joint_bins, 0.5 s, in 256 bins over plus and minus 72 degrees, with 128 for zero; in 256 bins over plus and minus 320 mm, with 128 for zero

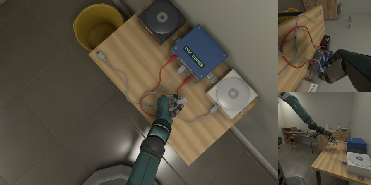R joints 100 34 111 -24 -63, -69 -629 121, -62 -45 -64, 59 -81 0, 4, tips 16 33 124, 16 59 125, 6 45 63. Torso joints 587. Base. Camera 50 -504 1373, 2 -9 -100, -96 -28 1

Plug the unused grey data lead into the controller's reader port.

128 128 128 128 128 0 128 128 128 128 128 128 128 128 128 128 73 121 154
